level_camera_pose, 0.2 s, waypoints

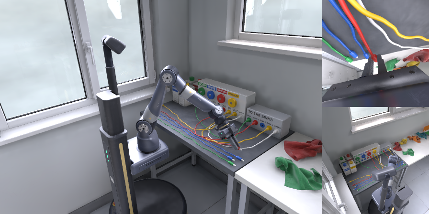R 376 763 1059, 45 75 -49, 74 0 67, 14. Base. Camera 812, -3 42 91, 100 6 0
R594691515545575451574500567014 B500500500

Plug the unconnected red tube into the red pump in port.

R590681515549577459564501577000
